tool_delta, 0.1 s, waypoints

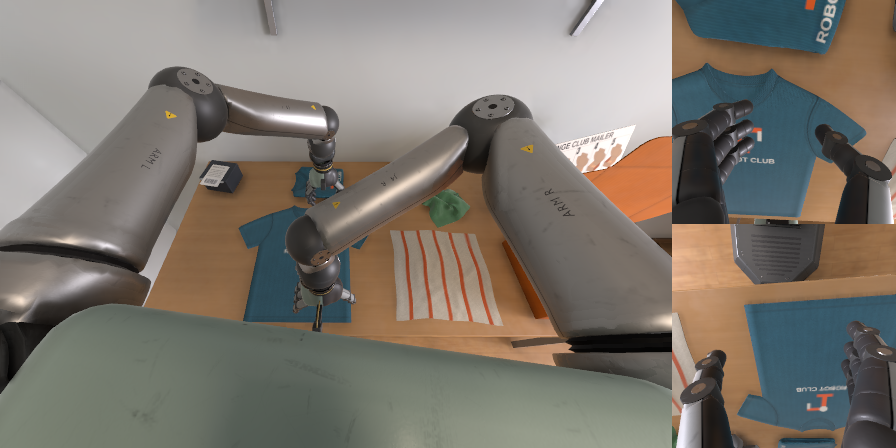R -30 601 147, 0 100 0, -100 0 -1, 126, tips 0 -74 145, 23 73 147, 0 73 147, -23 73 147. L -39 629 514, 0 100 0, 100 0 0, 66, tips 0 43 145, 23 -41 147, 0 -41 147, -23 -41 147. Base. Head 7 57. Camera 1563, 0 84 54, 100 0 0

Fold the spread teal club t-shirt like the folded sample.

R501500501500501500500t500501500i500501500m500501500r500501500 L500501500500500500499t500500500i500500500m500500500r500500500 E500500
